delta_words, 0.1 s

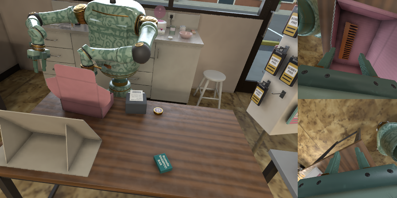R -611 535 1000, -10 98 -18, 41 20 89, 40. L -289 574 888, -1 100 0, -22 0 -97, 63. Base. Camera 686, 5 57 82, 100 -8 0

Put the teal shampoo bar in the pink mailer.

R right 1 tipaway 0 L right 56 up 9 near 19 ccw 6 tipleft 2 open 6 B500500500
